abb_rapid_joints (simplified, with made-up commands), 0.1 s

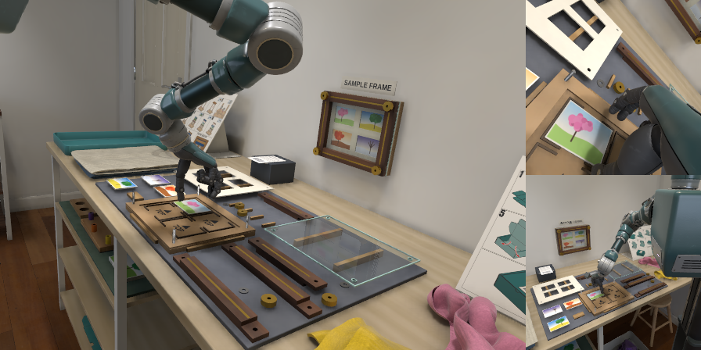R joints 34 70 -87 120 16 -84 125, 327 -336 865, -10 -4 -99, 57 -82 -3, 69, tips 15 6 125, 24 90 125, 6 89 126, -10 42 60, -22 41 55. Torso joints 847. Base. Camera -589 -444 1188, 96 -5 -27, -3 -99 10
MoveAbsJ [34.4,70.4,-86.8,120.2,15.9,-83.7,124.7], v10, fine, tool0;
g_MoveTo 68.6;
Set_thumb [14.6,5.8,124.5];
Set_index [23.8,89.9,125.4];
Set_middle [6.2,88.8,125.7];
Set_ring [-9.9,41.6,60.3];
Set_little [-21.9,40.7,54.7];
Set_torso [846.7];
Set_base [0.0,0.0,0.0];

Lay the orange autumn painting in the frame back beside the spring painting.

MoveAbsJ [37.6,67.4,-85.0,120.4,18.2,-87.0,123.3], v300, fine, tool0;
g_MoveTo 68.5;
Set_thumb [14.6,5.7,124.5];
Set_index [23.8,89.5,125.3];
Set_middle [6.2,89.0,125.7];
Set_ring [-9.9,40.2,63.1];
Set_little [-20.8,39.1,57.8];
Set_base [0.1,0.2,0.0];
